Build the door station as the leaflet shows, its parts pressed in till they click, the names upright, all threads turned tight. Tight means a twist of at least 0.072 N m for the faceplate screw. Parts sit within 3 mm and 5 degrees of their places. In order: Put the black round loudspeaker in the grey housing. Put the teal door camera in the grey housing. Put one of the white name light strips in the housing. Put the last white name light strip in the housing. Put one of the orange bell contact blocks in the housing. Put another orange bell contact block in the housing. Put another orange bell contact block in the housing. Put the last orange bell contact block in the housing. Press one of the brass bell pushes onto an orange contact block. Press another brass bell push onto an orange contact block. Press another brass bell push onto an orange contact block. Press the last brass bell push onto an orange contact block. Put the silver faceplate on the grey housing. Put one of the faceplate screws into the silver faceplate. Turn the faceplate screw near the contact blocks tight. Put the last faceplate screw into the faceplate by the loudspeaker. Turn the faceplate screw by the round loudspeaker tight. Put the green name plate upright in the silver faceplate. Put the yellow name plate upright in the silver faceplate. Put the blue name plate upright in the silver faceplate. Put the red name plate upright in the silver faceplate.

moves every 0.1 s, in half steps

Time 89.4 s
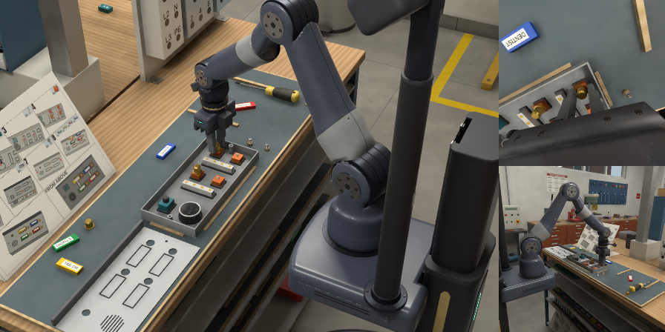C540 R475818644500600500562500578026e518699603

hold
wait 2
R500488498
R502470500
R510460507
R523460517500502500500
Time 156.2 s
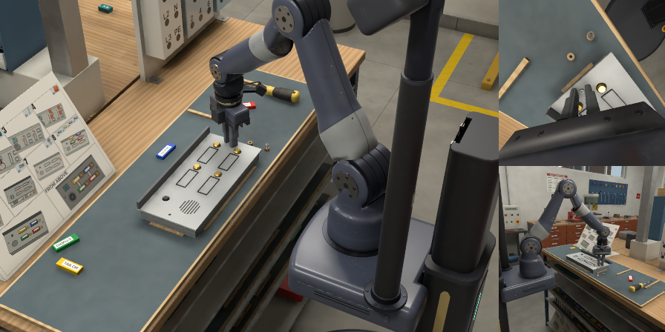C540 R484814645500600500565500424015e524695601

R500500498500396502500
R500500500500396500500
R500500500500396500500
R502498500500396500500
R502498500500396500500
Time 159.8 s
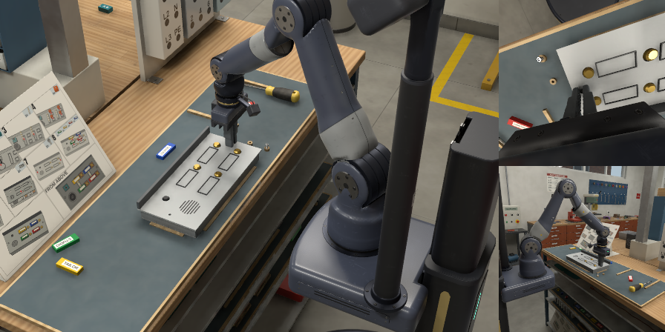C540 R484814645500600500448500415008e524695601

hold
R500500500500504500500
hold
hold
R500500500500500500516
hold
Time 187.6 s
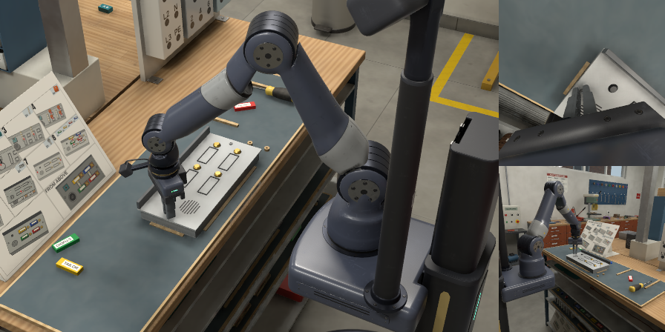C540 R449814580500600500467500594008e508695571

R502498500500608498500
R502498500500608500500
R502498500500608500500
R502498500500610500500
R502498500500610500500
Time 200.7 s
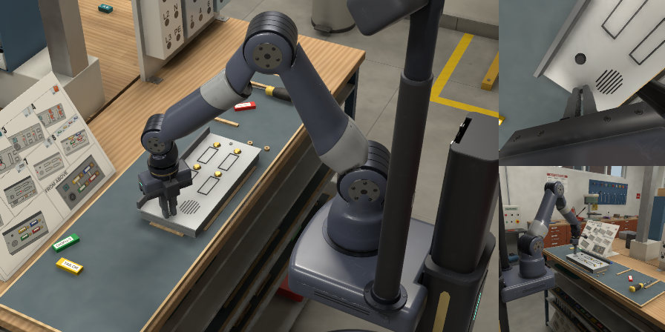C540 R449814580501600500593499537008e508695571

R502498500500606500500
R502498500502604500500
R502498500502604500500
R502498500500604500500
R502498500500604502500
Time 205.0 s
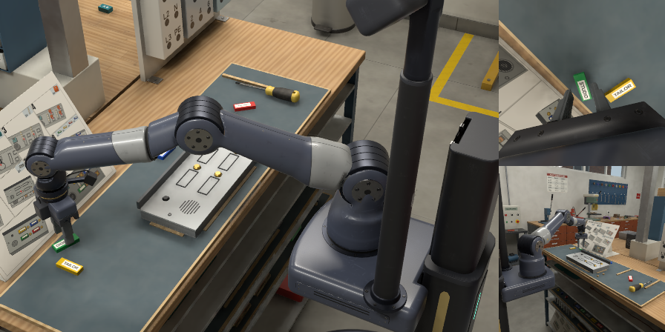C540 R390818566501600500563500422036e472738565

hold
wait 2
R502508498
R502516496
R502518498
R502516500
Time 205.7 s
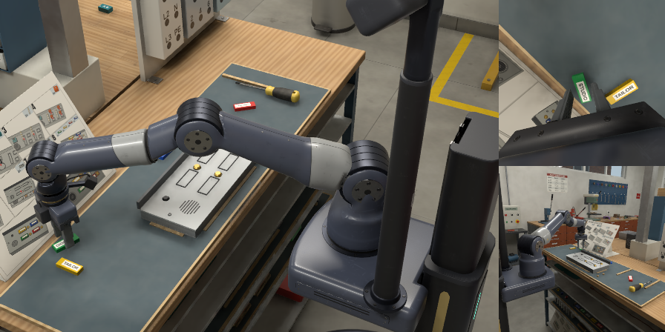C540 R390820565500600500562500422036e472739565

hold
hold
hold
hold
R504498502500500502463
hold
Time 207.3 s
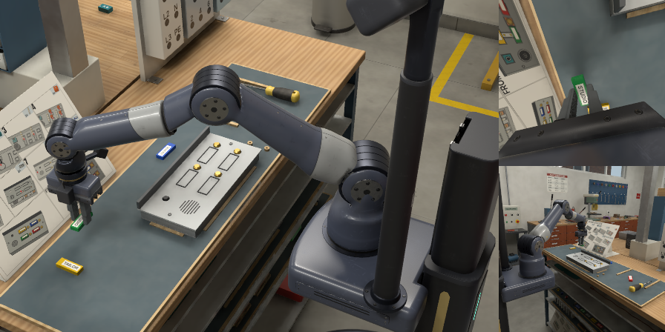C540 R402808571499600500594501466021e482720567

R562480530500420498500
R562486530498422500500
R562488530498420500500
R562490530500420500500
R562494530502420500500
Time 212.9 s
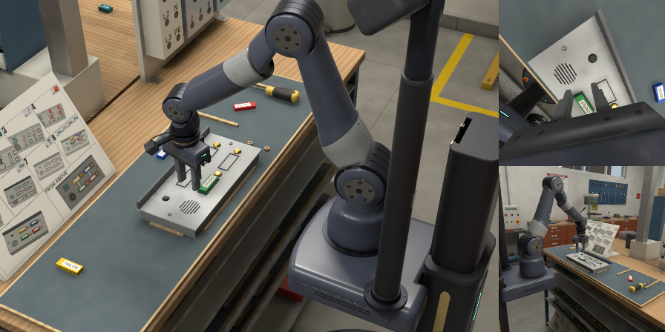C540 R458806595500600501429500571037e519689577

R418498437498554500500
R416498437498554500500
R416498437500554502500
R418500437500554502500
R418500435500556502500
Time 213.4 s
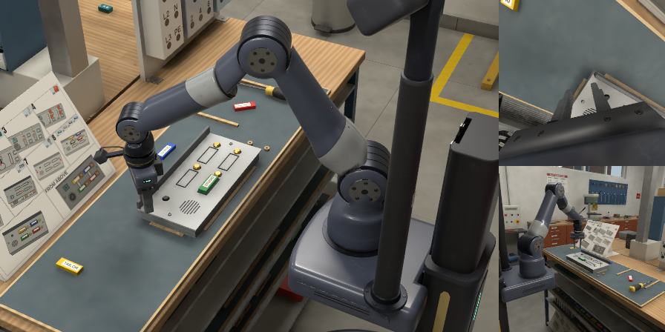C540 R434806577500600500473500596037e505697570

R418500437500556500500
R418502439500554500500
R418504437498554502500
R418508437498554502500
R420512439500554502500
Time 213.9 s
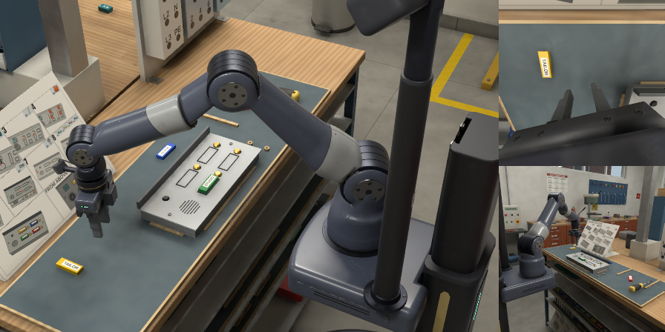C540 R411807560501600500525500597037e489711563

R422520441500548502500
R425528443500538502500
R443536456500526500500
R466538474
R485528487
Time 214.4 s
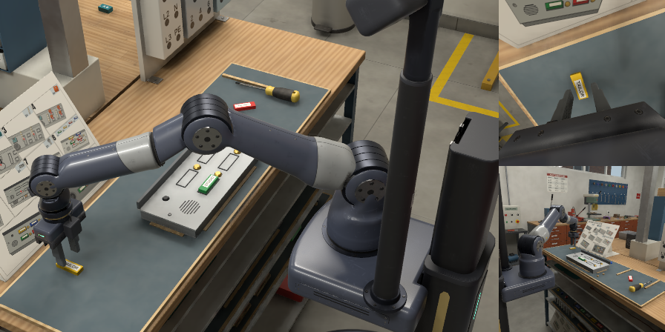C540 R396817548501600500548499587037e476731556

hold
R502500500
R502498502500500502500
hold
hold
hold
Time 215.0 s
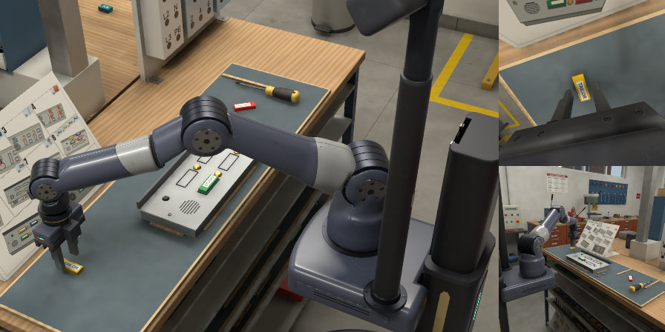C540 R395817547500600500548500588037e476732555

R504508498
R506516496
R504520498
R502518500
R502510502
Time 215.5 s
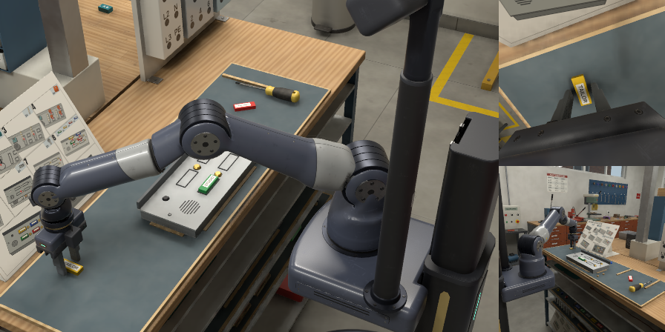C540 R395822547500600500548500588037e475733555

hold
hold
hold
R504498500500500500463
hold
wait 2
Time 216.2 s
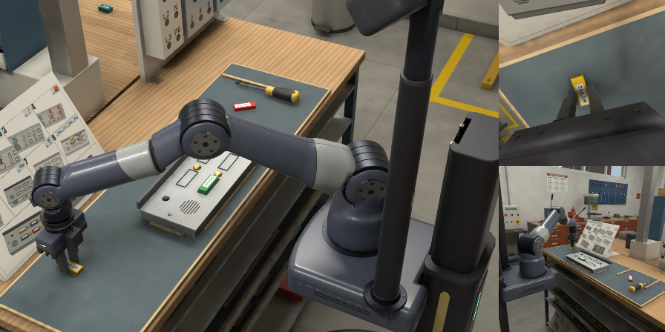C540 R396822547500600500548500588021e475733555

hold
hold
R502494502
R506478504500498500500
R511458511498492500500
R530446528498480500500
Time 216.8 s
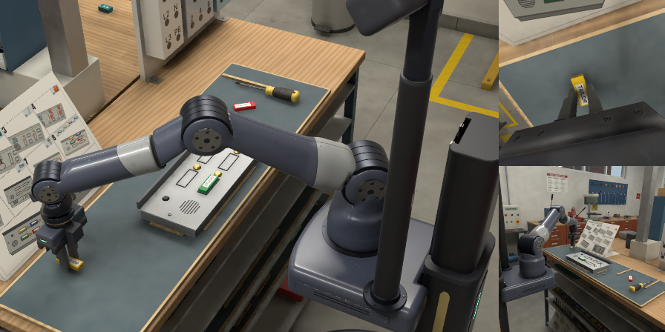C540 R396818548500600500546500589021e476730556

R547442547500466500500
R560450562500456500500
R568462570500450500500
R572474573500446500500
R574482573500444500500
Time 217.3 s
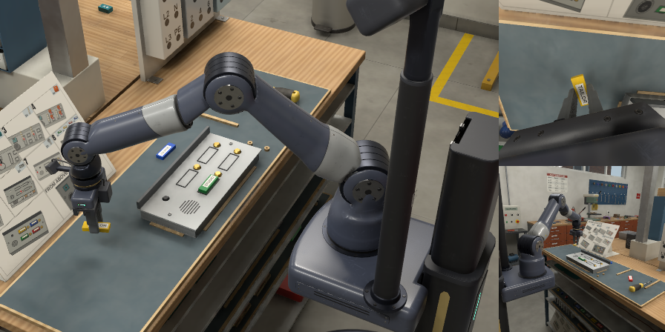C540 R412806564499600499506501600021e489711564

R573488575500446500500
R573492575502446500500
R573494575502444498500
R573496575500444498500
R573498577500444500500
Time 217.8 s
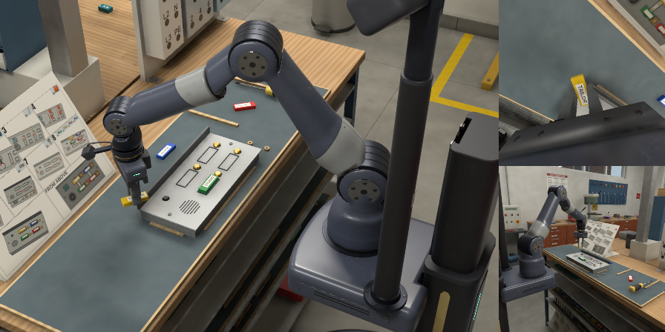C540 R432805585500600500455500589021e502699573

R575498577500444500500
R573498575500444500500
R571500575500446500500
R570508572502452500500
R564516566502462500500
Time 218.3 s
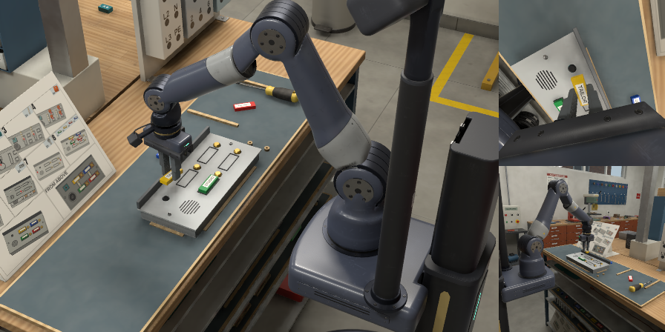C540 R451805605500600499417500556021e513693581

R547524545500478500500
R527528524
R511520509
hold
hold
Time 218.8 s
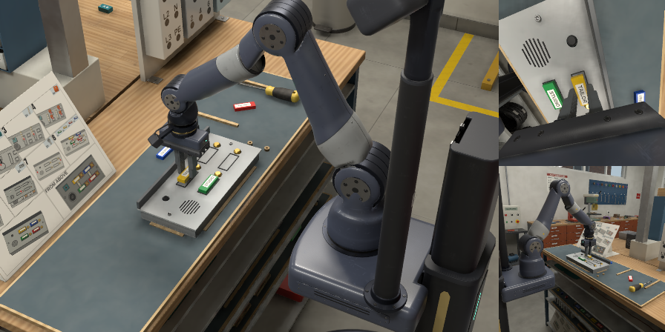C540 R458811612500600499412500548021e514694585

R500500502502498500500
R500502502
R500510500
R500516500
R502518500
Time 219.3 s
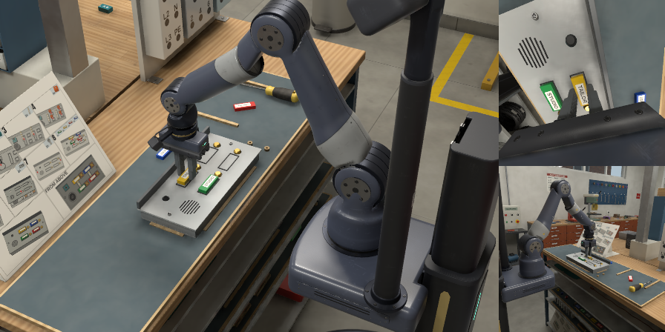C540 R458813612500600500412500547021e512695586

R502518500500500500500
R502520500
R502522500
hold
R502518500
R502506500
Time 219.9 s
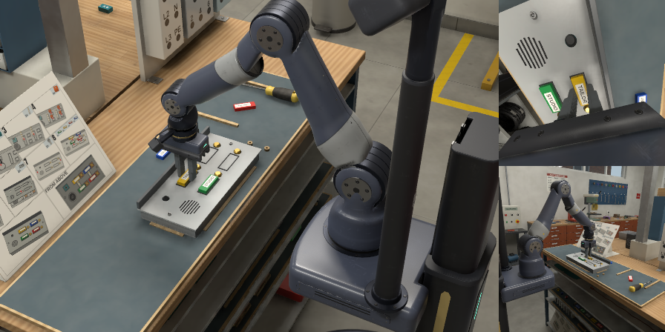C540 R458813612500600501412499547021e512695586

R502496500
R502492500
hold
hold
R502492500500500498516
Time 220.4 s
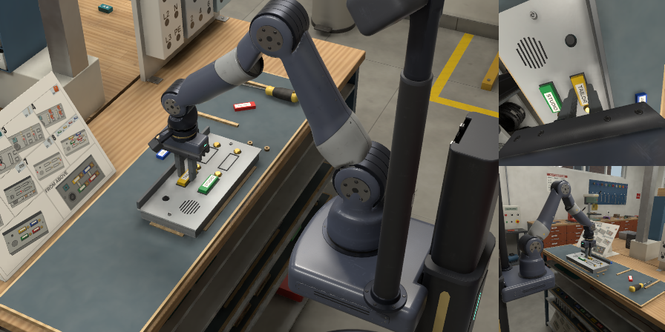C540 R458813612500600501412499547021e513695586

hold
R502494500
hold
hold
R502498500
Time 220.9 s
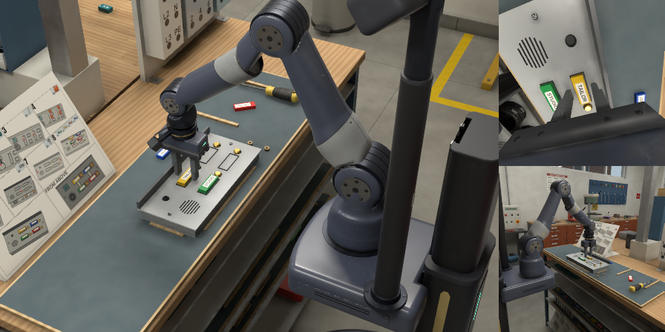C540 R458812612501600501412500547037e513695585

R502488502
R500470504
R495462518
R483468543500502500500
R472478568
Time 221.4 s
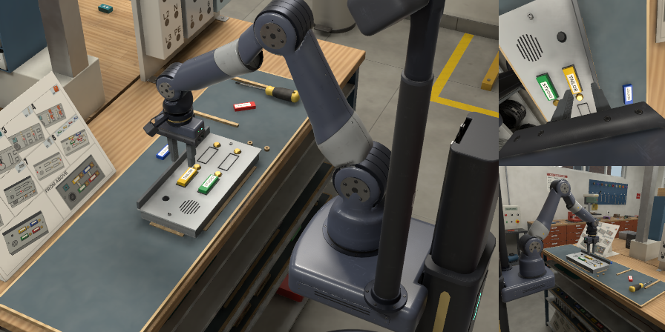C540 R455805619500600501412500548037e514694586

R463490584498502500500
R460500592500504502500
R460508594
R463522586500502500500
R467542574500502500500
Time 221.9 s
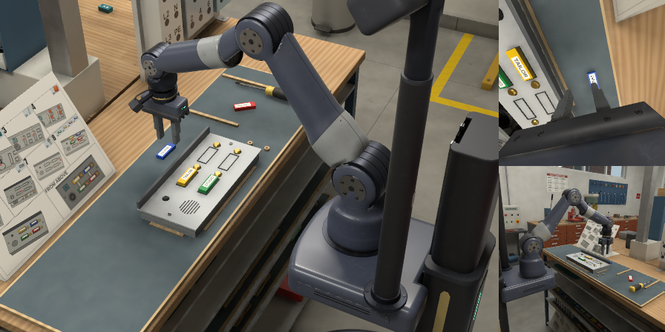C540 R444808643501600500413501550037e505705600

R477552553
R490548525
R498534508
hold
hold
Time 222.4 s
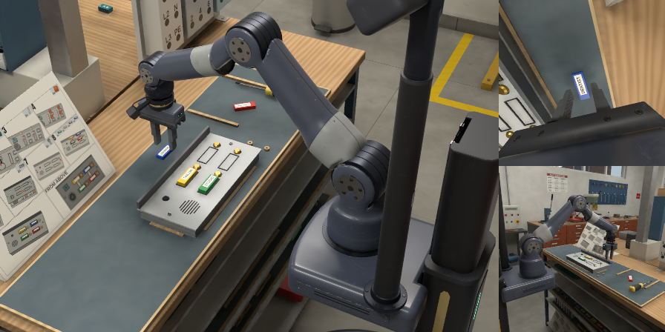C540 R441817648500600500414500550037e500714606

R502498498
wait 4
R502498498
hold
hold
hold
R502508500
R502516500
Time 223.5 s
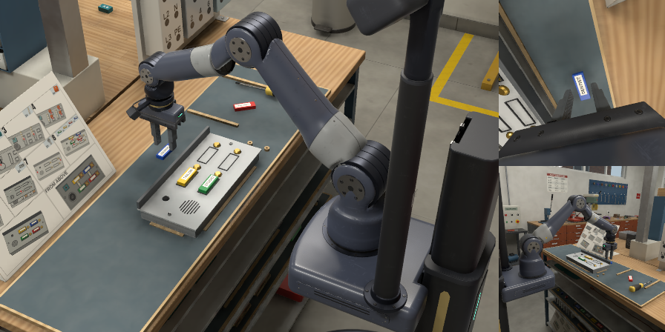C540 R441818648500600500414500550037e500714606

R502520500
R502516498
R502510498
hold
hold
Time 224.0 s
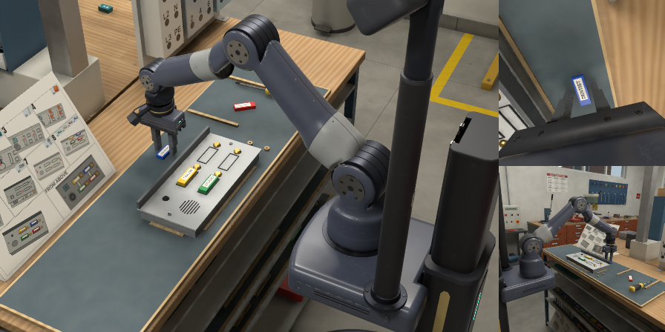C540 R441822648500600500414500550037e499716606

hold
R502498500500502500463
hold
hold
hold
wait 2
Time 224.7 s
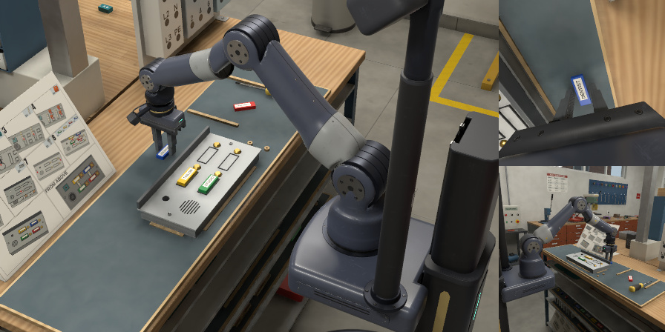C540 R441822648500600500414500551027e498716606

hold
hold
R502488498500502500500
R504468498500506500500
R508450497500520500500
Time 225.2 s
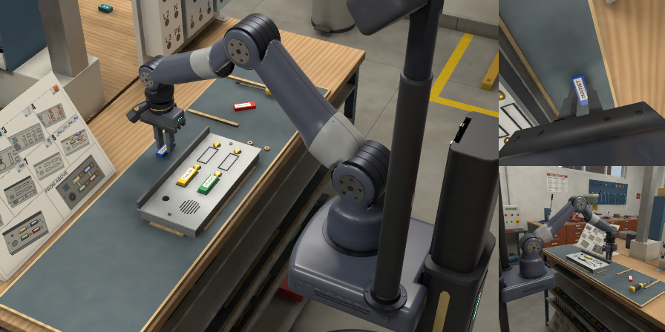C540 R441819648500600500415500553021e499714606

R516440493500544500500
R521444489500564500500
R525456488500576500500
R525470488500580500500
R527476488500582500500
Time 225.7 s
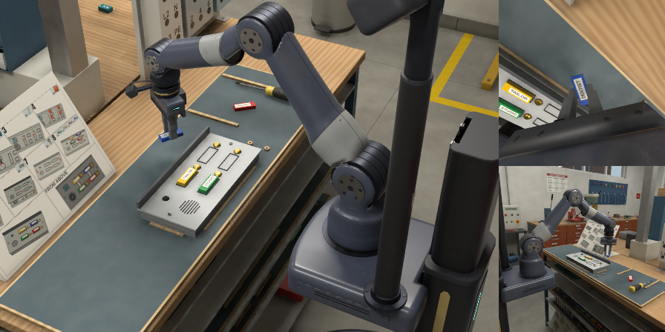C540 R447806645500600500460500591021e506705601

R529484486500586500500
R529488486500586500500
R527490488500586500500
R527494488500586500500
R527496488500586500500
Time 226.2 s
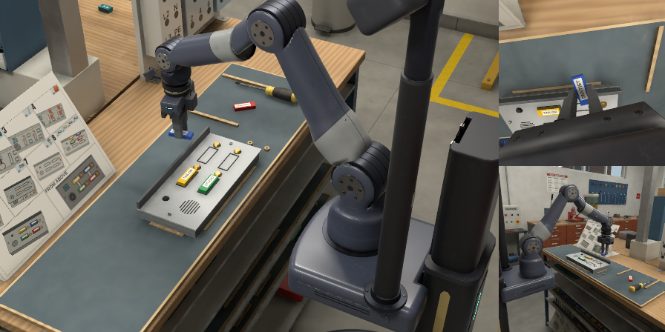C540 R454803642500600500539500592021e512700598

R527498488500588500500
R527500488500588500500
R529500486500588500500
R529500486500586500500
R527502488500586500500
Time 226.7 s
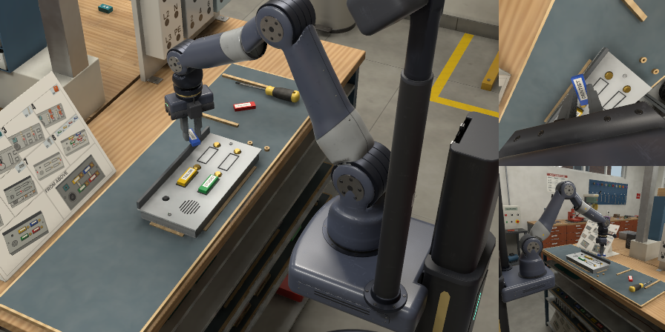C540 R461803638500600500594500534021e516696595

R527504488500586500500
R527506488500586500500
R527510488500578500500
R525514488500564500500
R521520489500544500500
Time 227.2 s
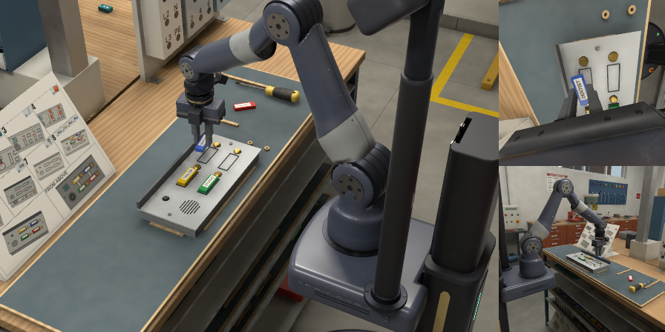C540 R468806635500600500592500461021e519694594

R514526493500520500500
R508522497
R504510498500500500500
hold
hold
R500500500
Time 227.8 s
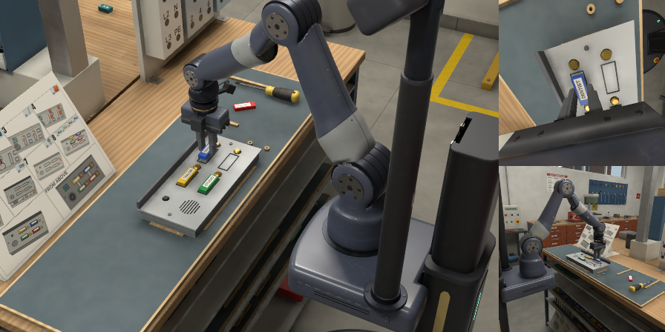C540 R470810634500600500588500453021e519695595

R500504500
R500510500
R502516500
R502518500
R502518498
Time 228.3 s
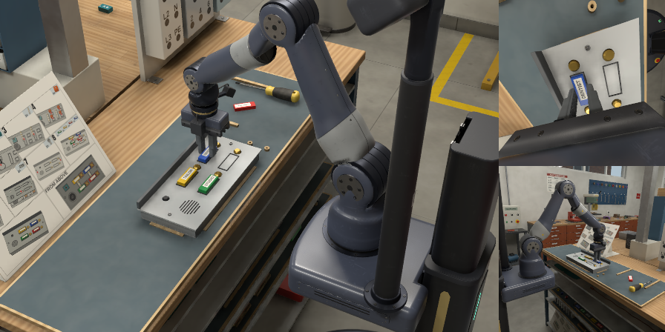C540 R469813634500600500588500453021e517696596

R502520498
R502524498
R500522498
R500518498
R500508498
R500496498
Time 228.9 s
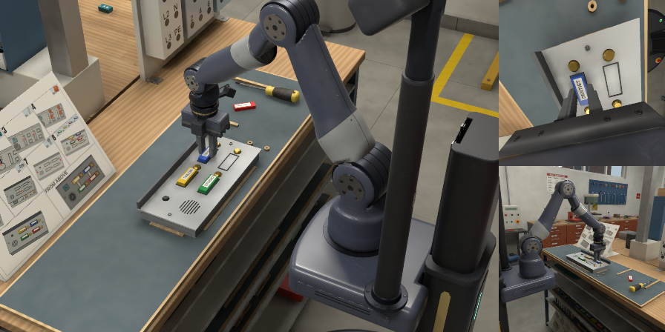C540 R470813634500600501588500453021e517696596

R500494498
R500492498
hold
hold
R500492498500500500516
hold
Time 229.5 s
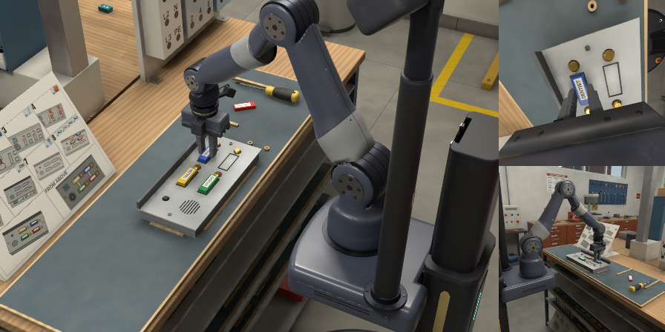C540 R469813634500600501588501453026e518695595

hold
R502498500
hold
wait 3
R504490502500498500500
R506472506500494500500
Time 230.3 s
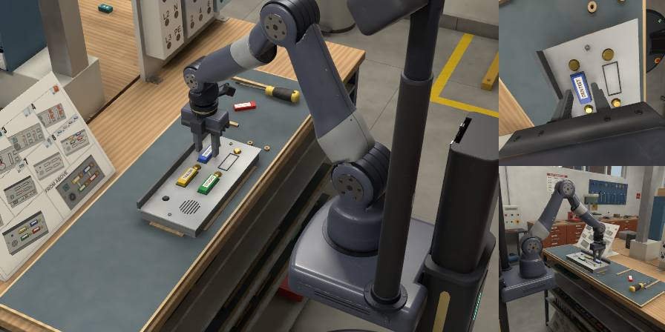C540 R470812634500600500588500453037e518695595

R509464521500478500500
R516466539500456500500
R521476553498440500500
R524488562500432500500
R526498564500430500500
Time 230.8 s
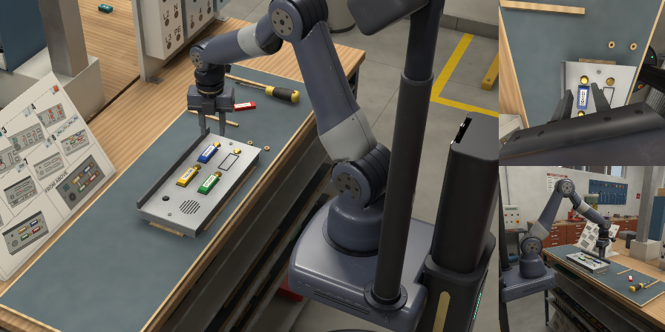C540 R474804645500600500600500494037e522694598

R526500562500430500500
R524500562500430500500
R524500562500428500500
R524498562500430500500
R526498564500428500500
